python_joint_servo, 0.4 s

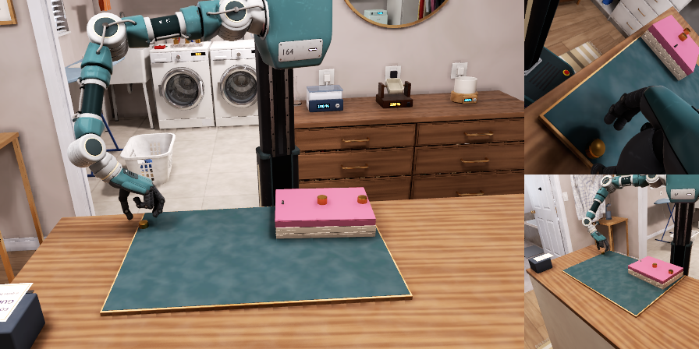R joints 27 89 -77 77 144 -61 -134, 260 -491 934, -1 0 -100, 2 100 0, 49, tips 15 15 124, 24 79 126, 7 79 125, -10 41 66, -21 39 60. Torso joints 884. Base. Camera 1405 -462 1495, -89 24 -39, 27 96 -4
arm.servo_j([0.472, 1.546, -1.346, 1.335, 2.515, -1.070, -2.334])
arm.gripper.move(0.049)
arm.move_thumb(0.015, 0.015, 0.124)
arm.move_index(0.024, 0.079, 0.126)
arm.move_middle(0.007, 0.079, 0.125)
arm.move_ring(-0.010, 0.041, 0.066)
arm.move_little(-0.021, 0.039, 0.060)
torso.move(0.884)
base.move(0.000, 0.000, 0.000)

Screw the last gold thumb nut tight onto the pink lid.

arm.servo_j([0.461, 1.510, -1.349, 1.292, 2.521, -1.067, -2.354])
arm.gripper.move(0.039)
arm.move_thumb(0.015, 0.020, 0.124)
arm.move_index(0.024, 0.074, 0.126)
arm.move_middle(0.007, 0.074, 0.125)
